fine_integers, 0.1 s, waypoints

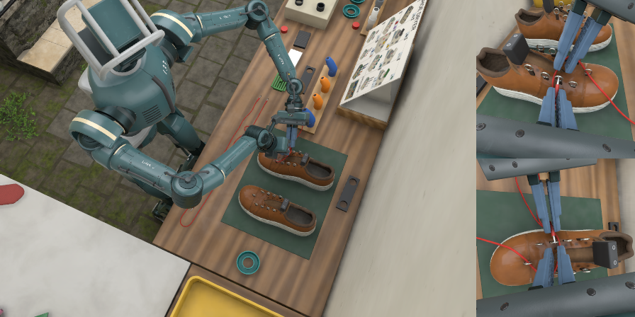R 532 101 101, 40 34 -85, 88 13 46, 8. L 538 152 80, 29 -77 -56, -94 -10 -34, 5. Base. Camera 676 -530 1392, -20 38 -90, 90 43 -2
53223,10060,10091,18417,22804,8170,778,53815,15158,7964,17043,-18275,12162,464,0,0,0

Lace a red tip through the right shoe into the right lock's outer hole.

53724,10351,9465,19804,23074,7206,889,53791,13945,8284,17049,-18283,12156,29,1,-23,-2
